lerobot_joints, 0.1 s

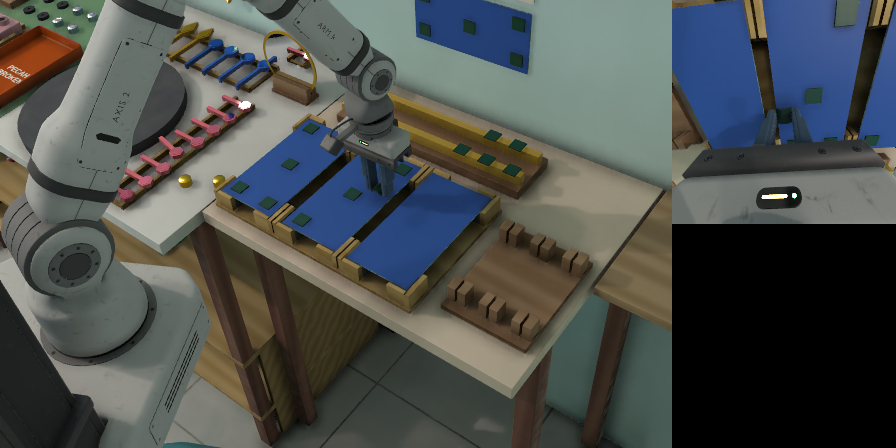R joints 42 34 113 -2 32 -14, 420 -333 60, 0 -2 -100, 45 89 -2, 22. Torso joints 523. Base. Camera -527 -578 962, 67 23 -71, 22 -97 -11
{"j1.pos": 42.4, "j2.pos": 34.3, "j3.pos": 113.1, "j4.pos": -1.8, "j5.pos": 31.9, "j6.pos": -14.0, "grip.pos": 20, "t1.pos": 523.3, "forward.pos": 0.0, "left.pos": 0.0, "turn_left.pos": 0.0}

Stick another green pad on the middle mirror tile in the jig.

{"j1.pos": 43.8, "j2.pos": 30.0, "j3.pos": 122.4, "j4.pos": -1.2, "j5.pos": 27.5, "j6.pos": -15.9, "grip.pos": 20, "t1.pos": 523.2, "forward.pos": 0.0, "left.pos": 0.0, "turn_left.pos": 0.0}
